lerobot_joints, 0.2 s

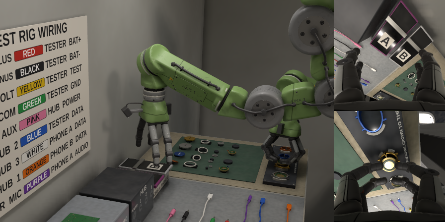R joints -43 -52 52 108 139 131 -6, 226 -20 836, -1 14 -99, -100 -6 0, 22, tips 18 -19 131, 18 19 131, -18 12 128, -18 -13 129. L joints 24 -24 86 53 117 152 -116, 434 357 932, 1 0 -100, 88 -48 1, 126, tips 18 74 147, 18 -74 147, -18 -74 147, -18 74 147. Torso joints 704. Base. Camera -363 1279 1412, 61 -74 -29, -77 -64 2
{"right_j1.pos": -42.6, "right_j2.pos": -51.8, "right_j3.pos": 52.4, "right_j4.pos": 108.2, "right_j5.pos": 139.3, "right_j6.pos": 130.6, "right_j7.pos": -6.3, "right_grip.pos": 17, "right_thumb_x.pos": 18.4, "right_thumb_y.pos": -18.7, "right_thumb_z.pos": 130.9, "right_index_x.pos": 18.4, "right_index_y.pos": 18.9, "right_index_z.pos": 130.8, "right_middle_x.pos": -18.4, "right_middle_y.pos": 11.8, "right_middle_z.pos": 128.4, "right_ring_x.pos": -18.4, "right_ring_y.pos": -12.7, "right_ring_z.pos": 129.1, "left_j1.pos": 24.0, "left_j2.pos": -24.3, "left_j3.pos": 85.8, "left_j4.pos": 53.0, "left_j5.pos": 116.6, "left_j6.pos": 152.1, "left_j7.pos": -116.1, "left_grip.pos": 100, "left_thumb_x.pos": 18.4, "left_thumb_y.pos": 74.0, "left_thumb_z.pos": 146.6, "left_index_x.pos": 18.4, "left_index_y.pos": -74.1, "left_index_z.pos": 146.5, "left_middle_x.pos": -18.4, "left_middle_y.pos": -74.1, "left_middle_z.pos": 146.5, "left_ring_x.pos": -18.4, "left_ring_y.pos": 74.1, "left_ring_z.pos": 146.5, "t1.pos": 703.7, "forward.pos": 0.0, "left.pos": 0.0, "turn_left.pos": 0.0}

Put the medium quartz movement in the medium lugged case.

{"right_j1.pos": -42.4, "right_j2.pos": -52.2, "right_j3.pos": 52.9, "right_j4.pos": 107.4, "right_j5.pos": 139.1, "right_j6.pos": 130.6, "right_j7.pos": -9.7, "right_grip.pos": 6, "right_thumb_x.pos": 18.4, "right_thumb_y.pos": -14.9, "right_thumb_z.pos": 129.2, "right_index_x.pos": 18.4, "right_index_y.pos": 13.1, "right_index_z.pos": 128.3, "right_middle_x.pos": -18.4, "right_middle_y.pos": 12.0, "right_middle_z.pos": 128.4, "right_ring_x.pos": -18.4, "right_ring_y.pos": -13.0, "right_ring_z.pos": 129.2, "left_j1.pos": 24.0, "left_j2.pos": -24.3, "left_j3.pos": 85.8, "left_j4.pos": 53.0, "left_j5.pos": 116.6, "left_j6.pos": 152.1, "left_j7.pos": -116.1, "left_grip.pos": 100, "left_thumb_x.pos": 18.4, "left_thumb_y.pos": 74.0, "left_thumb_z.pos": 146.6, "left_index_x.pos": 18.4, "left_index_y.pos": -74.1, "left_index_z.pos": 146.5, "left_middle_x.pos": -18.4, "left_middle_y.pos": -74.1, "left_middle_z.pos": 146.5, "left_ring_x.pos": -18.4, "left_ring_y.pos": 74.1, "left_ring_z.pos": 146.5, "t1.pos": 703.7, "forward.pos": 0.0, "left.pos": 0.0, "turn_left.pos": 0.0}
